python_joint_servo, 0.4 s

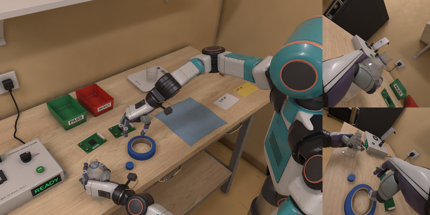R joints 61 57 -67 120 45 -66 55, 515 -157 112, 6 9 -99, 98 20 8, 46, tips 15 17 122, 24 78 123, 6 79 123, -8 31 78, -18 32 70. L joints 26 16 -36 85 -16 -8 132, 643 -10 86, 44 -90 -2, -90 -44 0, 11, tips 16 -30 119, 20 -63 122, 5 -49 120, -13 -56 119, -28 -89 104. Torso joints 470. Camera 419 619 866, 0 -78 -63, -100 -5 6
right.servo_j([1.069, 0.989, -1.162, 2.102, 0.785, -1.148, 0.953])
right.gripper.move(0.046)
right.move_thumb(0.015, 0.017, 0.122)
right.move_index(0.024, 0.078, 0.123)
right.move_middle(0.006, 0.079, 0.123)
right.move_ring(-0.008, 0.031, 0.078)
right.move_little(-0.018, 0.032, 0.070)
left.servo_j([0.446, 0.284, -0.624, 1.476, -0.280, -0.145, 2.298])
left.gripper.move(0.011)
left.move_thumb(0.016, -0.030, 0.119)
left.move_index(0.020, -0.063, 0.122)
left.move_middle(0.005, -0.049, 0.120)
left.move_ring(-0.013, -0.056, 0.119)
left.move_little(-0.028, -0.089, 0.104)
torso.move(0.470)

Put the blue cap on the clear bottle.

right.servo_j([1.104, 0.777, -1.279, 1.956, 0.772, -1.155, 0.808])
right.gripper.move(0.047)
right.move_middle(0.006, 0.078, 0.123)
right.move_ring(-0.009, 0.031, 0.078)
right.move_little(-0.017, 0.032, 0.071)
left.servo_j([0.448, 0.285, -0.627, 1.479, -0.278, -0.148, 2.299])
left.gripper.move(0.000)
left.move_thumb(0.018, -0.052, 0.112)
left.move_index(0.021, -0.052, 0.119)
left.move_middle(0.004, -0.046, 0.119)
left.move_ring(-0.012, -0.054, 0.118)
left.move_little(-0.028, -0.092, 0.102)
torso.move(0.469)
